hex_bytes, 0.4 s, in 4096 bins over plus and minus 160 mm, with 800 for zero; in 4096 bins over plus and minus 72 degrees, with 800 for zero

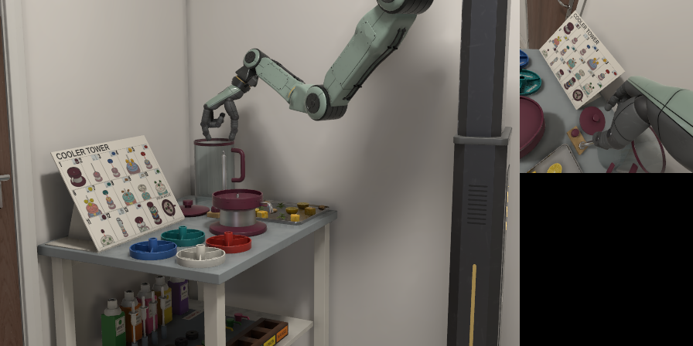R -132 282 2307, 0 100 0, -100 0 3, 35, tips 20 17 149, 20 90 150, 8 52 90, -13 48 80. Camera 548, 0 17 98, 100 1 0

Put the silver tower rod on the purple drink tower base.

68177590280380D7B5D227FF8437F48027A37F48027FA7EF8008017ED
